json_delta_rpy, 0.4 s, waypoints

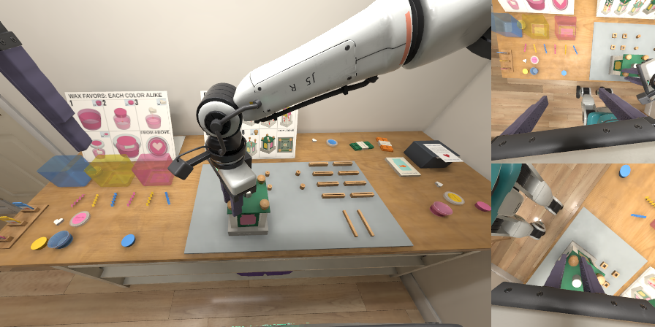R 371 22 170, 0 0 -100, 87 48 0, 34. L 331 291 403, 0 0 -100, 18 -98 0, 128. Base. Camera 151 -3 544, 70 -3 -72, -4 -100 0

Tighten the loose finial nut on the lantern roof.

{"right": {"position": {"x": 1.0, "y": 0.9, "z": 0.0}, "rotation": {"roll": 0.0, "pitch": 0.0, "yaw": 39.0}}, "left": {"position": {"x": 0.1, "y": -0.1, "z": -0.1}}}
